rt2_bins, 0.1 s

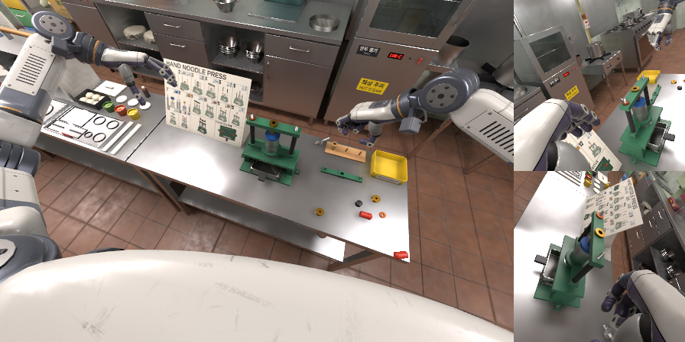R 533 -201 1075, -1 -2 -100, 53 84 -2, 21, tips 16 22 107, 17 71 108, 6 44 74, -10 40 66, -22 39 60. L 567 375 1143, -14 -42 -90, -59 76 -26, 90, tips 15 6 124, 20 -99 125, 4 -99 125, -12 -99 121, -28 -99 105. Base. Head 9 58. Camera 118 11 1505, 52 8 -85, 16 -99 0

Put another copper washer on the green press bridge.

0 122 110 124 127 128 130 199 128 128 128 128 128 128 128 128 128 128 128 128 128 128 128 128 128 128 128 128 128 15 128 128 128 128 128 128 128 128 128 128 128 128 128 128 128 128 128 128 128 128
